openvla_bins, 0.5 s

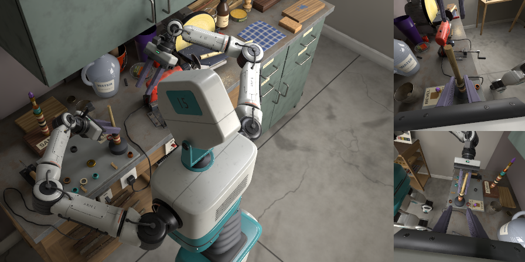R -204 -166 1643, -48 84 27, -73 -55 42, 44. L -325 -13 1661, 48 5 88, 72 55 -42, 28. Base. Camera 1436, 2 -63 -78

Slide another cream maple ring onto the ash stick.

128 128 128 128 128 128 88 127 132 132 128 129 128 75 128 128 128
